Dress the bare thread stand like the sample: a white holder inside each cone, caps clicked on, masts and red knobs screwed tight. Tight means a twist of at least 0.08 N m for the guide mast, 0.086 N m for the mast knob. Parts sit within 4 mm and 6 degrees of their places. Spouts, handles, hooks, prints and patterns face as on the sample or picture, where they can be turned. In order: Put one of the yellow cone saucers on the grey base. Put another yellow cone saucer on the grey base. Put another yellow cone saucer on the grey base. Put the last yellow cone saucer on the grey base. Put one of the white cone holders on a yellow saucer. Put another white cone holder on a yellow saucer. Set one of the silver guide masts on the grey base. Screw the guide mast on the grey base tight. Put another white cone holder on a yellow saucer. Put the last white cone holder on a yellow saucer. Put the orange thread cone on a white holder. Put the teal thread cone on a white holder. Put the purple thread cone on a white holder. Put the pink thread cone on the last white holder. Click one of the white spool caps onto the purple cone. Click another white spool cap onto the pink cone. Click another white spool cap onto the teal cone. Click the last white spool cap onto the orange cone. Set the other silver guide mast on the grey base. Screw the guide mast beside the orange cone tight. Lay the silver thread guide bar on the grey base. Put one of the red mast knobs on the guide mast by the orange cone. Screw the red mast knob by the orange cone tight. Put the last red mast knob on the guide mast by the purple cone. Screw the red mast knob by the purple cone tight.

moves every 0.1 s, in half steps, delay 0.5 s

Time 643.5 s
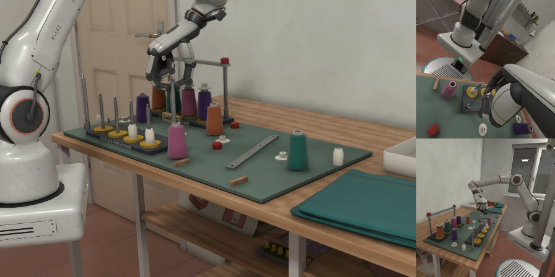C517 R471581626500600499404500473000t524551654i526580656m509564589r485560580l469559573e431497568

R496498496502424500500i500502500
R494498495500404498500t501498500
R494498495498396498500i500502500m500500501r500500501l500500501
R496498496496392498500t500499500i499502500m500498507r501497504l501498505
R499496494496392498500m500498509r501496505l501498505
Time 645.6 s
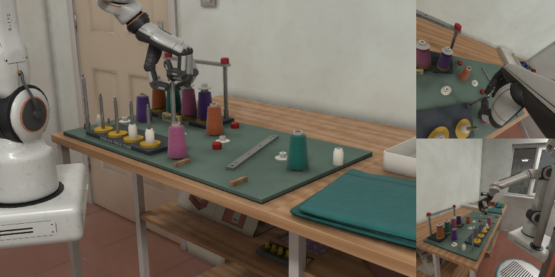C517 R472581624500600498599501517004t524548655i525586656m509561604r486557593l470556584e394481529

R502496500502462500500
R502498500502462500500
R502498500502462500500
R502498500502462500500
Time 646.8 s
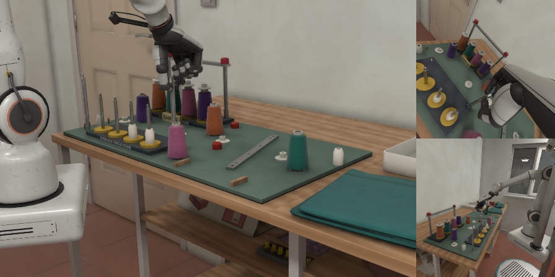C517 R473581624501600498542501591004t524548655i525586656m509562605r486557594l469555584e391481528

R498500502500418504500
R498500500498410504500
R498500500498404504500
R496502500498414504500
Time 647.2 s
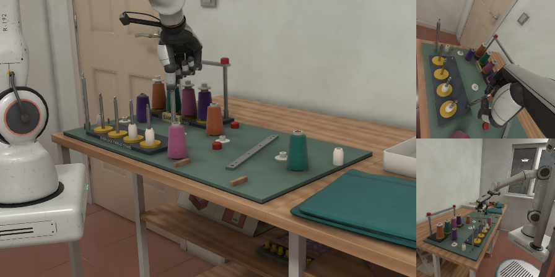C517 R473580625501600499505501600004t524548655i525586656m509562605r486557594l469555584e398481533

R496502500498428504500
R496500498498444504500
R498500498496458502500
R498500498496474502500
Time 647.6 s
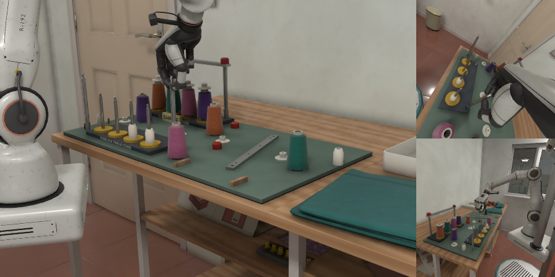C517 R473580625502600500447501585004t524548655i525586656m509562605r486557594l469555584e413484544

R498500498498488502500
hold
R498498498498500500500
R498498498
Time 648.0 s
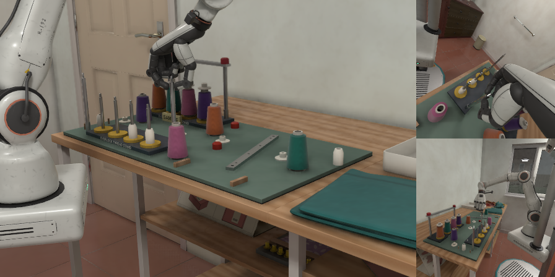C517 R472581626500600501409500540004t524548655i525586656m509562605r486557594l469555584e426490556

hold
hold
Rt500505500i500496500
hold
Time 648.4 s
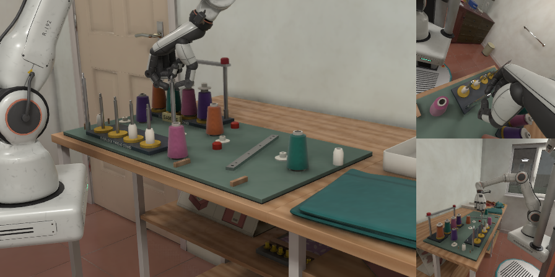C517 R472581626500600500405500532004t524548655i525586656m509562605r486557594l469555584e427491557

Rt500499500i500495500
Ri500495500
Rt500499499i500499500
Rt501507498i501497498m499500499r500500498l501500499
Rt502513495i502492495m500500495r500500496l501501496
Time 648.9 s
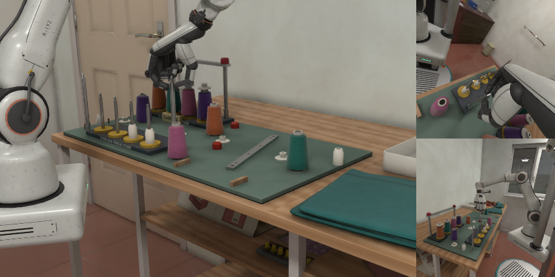C517 R472581626500600499405500532003t524549655i525585656m509562605r486557594l469555584e427491558

Rt502516492i503487492r500500496
Rt502515493m500500495r500500496l501501496
Ri502487493m500500496r500500496l501501497
R496496498500502500500m500500496r500500496l501501497
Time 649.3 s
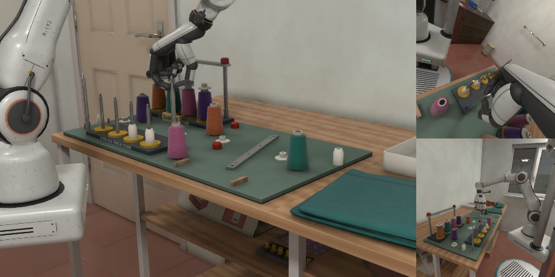C517 R472581626500600499405500532002t524548655i526580657m509562605r486557594l469555584e427491558

R498496498500506500500m500500496r500501496l500501497
R498496498500520498500m500500496r499501496l500501497
R498496498500542498500m500500496r499501496l500501497
R500496498500560498500m500500496r499501496l500501497
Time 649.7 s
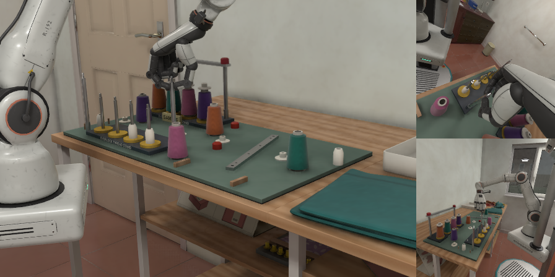C517 R472581626500600499405500532000t524552654i527580656m509562600r486557589l470556580e427491558

R500496498502570498500
R500496496502574498500t503515493m500501497r500502498
R500496496502574498500
R500496496502574496500
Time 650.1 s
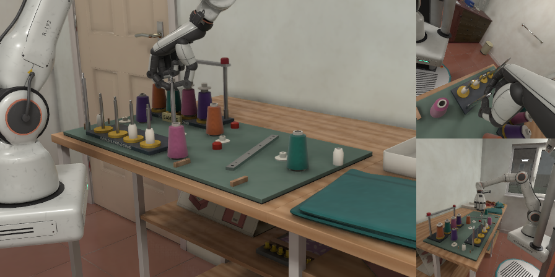C517 R472581626500600499408500539000t524552654i527580656m509562594r486558584l470558576e426490556

R500496496502576496500m500501500r500502499
R500496496502562496500
R500496498502530496500
hold
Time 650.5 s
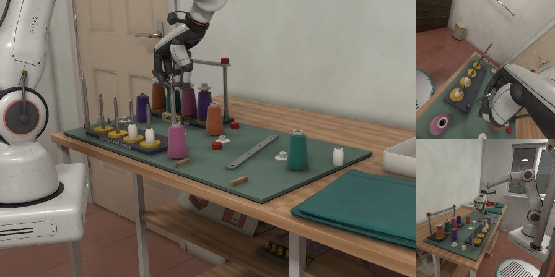C517 R473581625499600498437501578000t524552654i527580656m509563590r486559581l469559573e417485547

hold
R500496498500524498500
R500496496500550500500t505511495i501490495
R500496496500558500500t505508497i501493497m500500499r499500499l500501499
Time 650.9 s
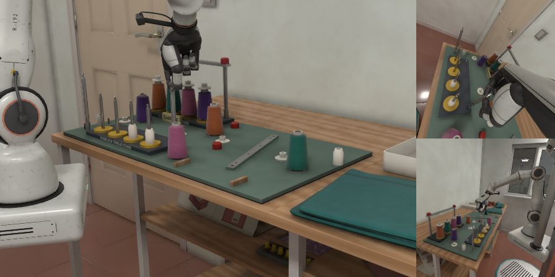C517 R473581625499600499484501599000t522552654i527580656m509564589r486561580l469559573e404482538

R500496496498556498500t505507497i501494497
R498498496498550498500t505506497i501495498
R496498498500540498500i500496498
R494498497500538498500t504505498m500500501
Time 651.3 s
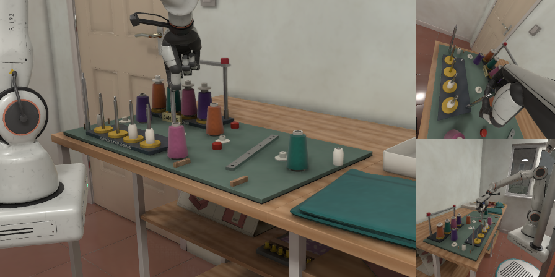C517 R473581625500600499494501600000t522552654i527579656m509564589r486561580l469559573e401481536

R494498497500538498500i500497499
R496498498498538498500t504504498
R496498498498536498500
R496498498498536498500
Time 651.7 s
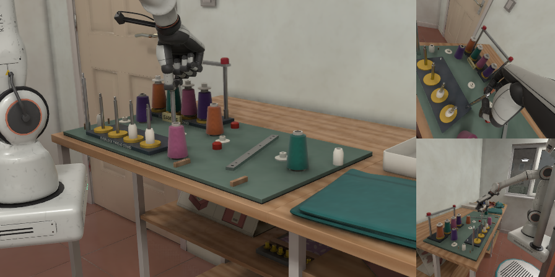C517 R474581624499600499535501594000t523552654i526579656m509564588r485561579l469560572e393481529

R496498498498538498500
R496500498498538498500
R496500498498538498500
R498500498498538498500
